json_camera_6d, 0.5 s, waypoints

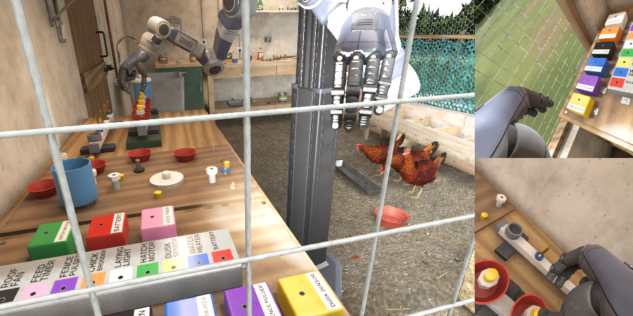R -374 -252 1127, 2 93 38, -92 16 -35, 34, tips 15 22 124, 24 71 126, 7 71 125, -10 40 66, -22 39 60. L 160 -70 458, 3 93 38, 38 -36 85, 96, tips 15 12 123, 21 -106 124, 4 -106 125, -13 -107 122, -28 -104 102. Base. Camera 1221, -2 -93 -38
{"right": {"position": [-0.374, -0.252, 1.127], "rotation": [0.383, 0.342, -0.858, -0.924, 0.161, -0.348], "gripper": 0.034, "thumb": [0.015, 0.022, 0.124], "index": [0.024, 0.071, 0.126], "middle": [0.007, 0.071, 0.125], "ring": [-0.010, 0.040, 0.066], "little": [-0.022, 0.039, 0.060]}, "left": {"position": [0.160, -0.070, 0.458], "rotation": [-0.926, -0.120, 0.358, 0.376, -0.358, 0.855], "gripper": 0.096, "thumb": [0.015, 0.012, 0.123], "index": [0.021, -0.106, 0.124], "middle": [0.004, -0.106, 0.125], "ring": [-0.013, -0.107, 0.122], "little": [-0.028, -0.104, 0.102]}, "base": [0.000, 0.000, 0.000]}

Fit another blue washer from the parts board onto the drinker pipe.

{"right": {"position": [-0.249, -0.190, 1.006], "rotation": [0.806, 0.207, -0.554, -0.591, 0.314, -0.743], "gripper": 0.034, "thumb": [0.015, 0.023, 0.124], "index": [0.024, 0.071, 0.126], "middle": [0.007, 0.071, 0.125], "ring": [-0.010, 0.040, 0.066], "little": [-0.021, 0.039, 0.059]}, "left": {"position": [0.159, -0.070, 0.458], "rotation": [-0.926, -0.121, 0.358, 0.376, -0.357, 0.855], "gripper": 0.096, "thumb": [0.015, 0.012, 0.123], "index": [0.021, -0.106, 0.124], "middle": [0.004, -0.106, 0.125], "ring": [-0.013, -0.107, 0.122], "little": [-0.028, -0.104, 0.102]}, "base": [0.000, 0.000, 0.000]}
